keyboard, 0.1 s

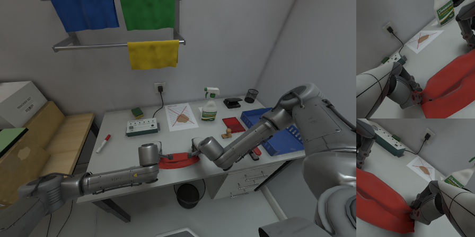R 100 659 411, 0 100 0, -17 0 99, 0, tips 17 41 135, 26 55 136, 6 54 134, -11 51 132. L -108 659 389, 0 100 0, 7 0 -100, 1, tips 16 -36 135, 25 -53 135, 5 -55 136, -11 -52 132. Base. Head -11 43. Camera 1410, 0 68 73, 100 0 0

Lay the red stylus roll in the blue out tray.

R> r3 L> r3 x1
